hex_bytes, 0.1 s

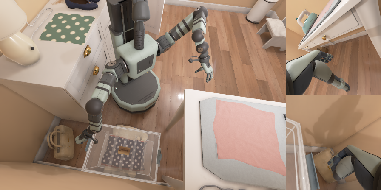R -429 1082 145, -19 98 -8, -88 -20 -44, 0, tips 18 37 68, 15 39 104, 5 36 63, -9 33 56. L 426 730 532, 1 100 -1, -66 1 75, 81, tips 13 10 103, 18 -89 104, 3 -89 105, -11 -90 102. Camera 1419, 3 89 46, 100 -3 0

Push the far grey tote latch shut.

8007EA895800800800FFF800800800800800800800800800800800800800800800800800800000800800800800800800800800800800800800
